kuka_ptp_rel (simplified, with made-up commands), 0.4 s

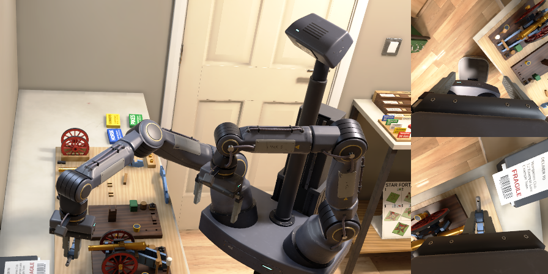R joints 20 55 37 42 -50 90 -25, 637 -338 104, 0 0 -100, 48 -88 0, 17. L joints -49 31 0 78 -13 86 51, 372 -65 251, 0 0 -100, 0 -100 0, 110. Torso joints 476. Base. Camera 1512 482 1208, -76 -41 -50, -54 83 14

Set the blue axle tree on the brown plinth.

R: PTP_REL {A1 10.57, A2 -14.27, A3 5.21, A4 20.75, A5 3.69, A6 -3.00, A7 -1.15}
R: GRIP(0.0)
L: PTP_REL {A1 0.06, A2 0.04, A3 -0.01, A4 0.03, A5 0.01, A6 -0.07, A7 -0.06}
